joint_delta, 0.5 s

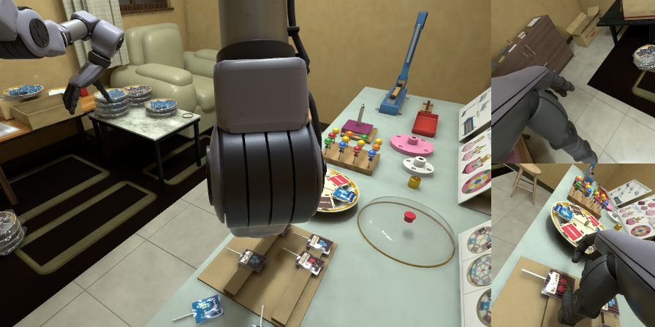R joints -38 3 87 -58 -31 97, 196 -345 50, 8 -1 -100, 68 -73 7, 30, tips 15 15 109, 24 77 110, 5 43 74, -11 40 66, -27 38 59. L joints 39 -3 52 147 105 -63, 567 236 210, 8 -2 -100, 49 -87 6, 96, tips 15 12 123, 26 -105 124, 5 -106 125, -16 -106 122, -40 -102 103. Torso joints 669. Base. Camera -368 -214 572, 84 -5 -54, -5 -100 3

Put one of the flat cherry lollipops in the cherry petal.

R515508454462524558503t500498502i500502502m500500500r500500499l500500500
